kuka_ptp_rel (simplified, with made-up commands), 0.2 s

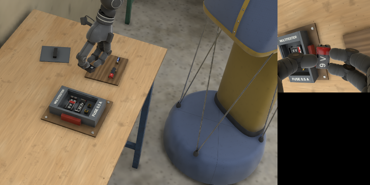R joints 110 28 -108 112 -68 -6 -28, 782 -32 101, 33 9 -94, -87 -35 -34, 18, tips 0 -22 159, 15 19 160, -15 19 160. Torso joints 588. Base. Camera 1354 1005 1243, -42 -54 -73, -85 52 10

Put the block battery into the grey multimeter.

PTP_REL {A1 -1.20, A2 -1.42, A3 1.20, A4 -2.90, A5 -0.48, A6 -0.49, A7 12.75}
GRIP(3.4)
